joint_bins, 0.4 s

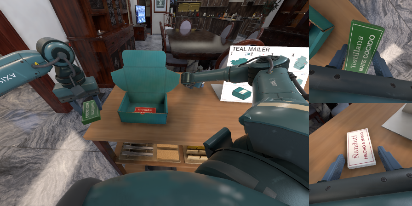R joints 100 70 -126 87 -145 77 112, 482 -637 836, 21 -83 -52, -97 -25 2, 76. L joints 93 15 -79 85 -88 101 -115, 472 17 937, 1 -1 -100, 10 100 0, 55. Torso joints 290. Base. Head -32 42. Camera 100 -44 1225, 63 -39 -67, -53 -85 0

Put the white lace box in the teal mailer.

135 128 156 69 237 110 27 177 128 128 128 128 128 128 128 106 128 128 128 128 128 128
